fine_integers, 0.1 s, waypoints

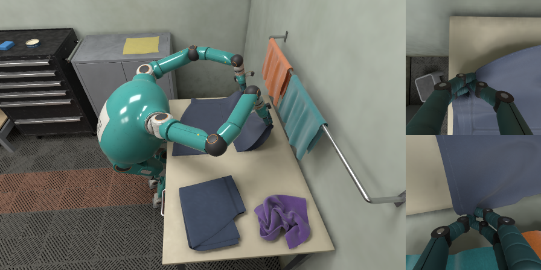R 625 -353 972, 51 -9 -86, 33 94 10, 0, tips 0 -4 145, 12 7 148, -12 -1 146. L 676 8 896, 30 -9 -95, -30 -95 0, 0, tips 0 0 144, 12 -4 147, -12 -15 144. Base. Camera 26 -1041 1802, 22 64 -74, 94 -33 0
62502,-35294,97161,4681,25558,72,0,0,-423,14530,1152,746,14797,-1151,-96,14551,67606,791,89590,30238,-4676,4859,0,0,0,14360,1152,-355,14728,-1151,-1549,14403,0,0,0

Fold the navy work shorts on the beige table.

58464,-33877,103052,3809,26517,-463,1,0,1852,13167,1152,-1417,13751,-1151,-1601,13733,66433,1024,91259,30215,-4113,5130,0,0,-1796,13149,1151,1579,13693,-1152,-550,14034,-31,6,-1
